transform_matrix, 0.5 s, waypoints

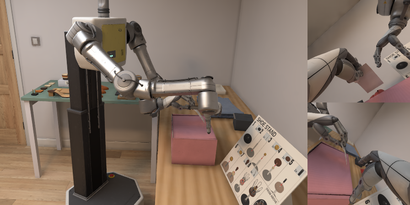R 736 -102 217, -2 37 -93, -5 93 37, 104, tips 9 -10 133, 25 111 135, 6 112 135, -11 113 131. L 614 -25 245, 82 39 -42, -38 -18 -91, 0, tips 18 -48 133, 25 -57 135, 9 -58 135, -11 -47 128. Base. Camera 1015 -1222 693, -43 84 -33, 88 47 2
right matrix: -0.999 -0.050 -0.022 0.736 -0.055 0.926 0.373 -0.102 0.002 0.374 -0.927 0.217; gripper: 0.104; thumb: 0.009 -0.010 0.133; index: 0.025 0.111 0.135; middle: 0.006 0.112 0.135; ring: -0.011 0.113 0.131
left matrix: 0.428 -0.381 0.820 0.614 -0.904 -0.176 0.390 -0.025 -0.004 -0.908 -0.420 0.245; gripper: 0.000; thumb: 0.018 -0.048 0.133; index: 0.025 -0.057 0.135; middle: 0.009 -0.058 0.135; ring: -0.011 -0.047 0.128
base: 0.000 0.000 0.000

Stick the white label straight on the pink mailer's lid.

right gripper: 0.103; thumb: 0.008 -0.010 0.134; index: 0.025 0.112 0.135; ring: -0.012 0.113 0.132
left matrix: 0.428 -0.381 0.820 0.614 -0.904 -0.176 0.390 -0.024 -0.004 -0.908 -0.420 0.243; thumb: 0.021 -0.082 0.113; index: 0.019 -0.033 0.122; middle: 0.005 -0.042 0.125; ring: -0.011 -0.048 0.129
